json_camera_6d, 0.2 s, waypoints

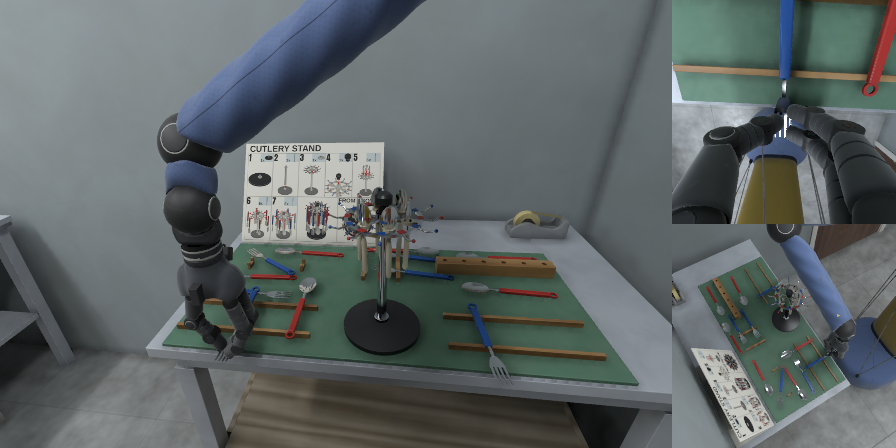R -201 213 626, 5 90 44, 99 3 -16, 2, tips 0 -12 177, 15 13 178, -15 13 177. Base. Camera 504, -5 -89 -44
{"arm": {"position": [-0.201, 0.213, 0.626], "rotation": [0.160, -0.443, 0.882, 0.986, 0.031, -0.163], "gripper": 0.002, "thumb": [0.000, -0.012, 0.177], "index": [0.015, 0.013, 0.178], "middle": [-0.015, 0.013, 0.177]}, "base": [0.000, 0.000, 0.000]}

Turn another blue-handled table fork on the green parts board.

{"arm": {"position": [-0.200, 0.217, 0.629], "rotation": [0.160, -0.444, 0.882, 0.986, 0.032, -0.163], "gripper": 0.000, "thumb": [0.000, -0.002, 0.172], "index": [0.015, 0.005, 0.175], "middle": [-0.015, 0.008, 0.175]}, "base": [0.000, 0.000, 0.000]}
